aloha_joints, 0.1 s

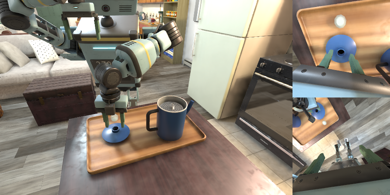R joints 146 17 -72 96 -56 111 -91, 363 -43 1247, 0 0 -100, 0 -100 0, 110. L joints 134 14 -121 75 -64 72 51, 581 96 956, 0 0 -100, 0 100 0, 51. Torso joints 421. Base. Camera 1040 225 1358, -85 -1 -52, -1 100 0
[2.344, 0.250, -2.107, 1.308, -1.116, 1.248, 0.892, 0.46, 2.548, 0.303, -1.263, 1.667, -0.973, 1.936, -1.581, 1.00, 0.421, 0.000, 0.000, 0.000]

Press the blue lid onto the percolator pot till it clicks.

[2.344, 0.252, -2.107, 1.310, -1.119, 1.245, 0.890, 0.46, 2.547, 0.303, -1.263, 1.667, -0.973, 1.935, -1.581, 1.00, 0.421, 0.000, 0.000, 0.000]
